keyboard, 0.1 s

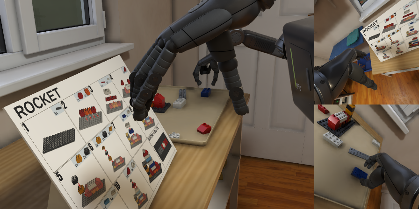R 195 346 1288, 0 100 0, -94 0 34, 42, tips 15 18 124, 24 75 126, 6 76 125, -10 40 66, -21 39 59. L 38 127 364, 0 100 0, 100 0 -10, 96, tips 15 12 123, 21 -106 124, 4 -106 125, -13 -107 122, -28 -104 102. Base. Camera 406, -1 32 95, 100 3 0

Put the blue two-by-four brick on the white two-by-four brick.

R> f7 x1
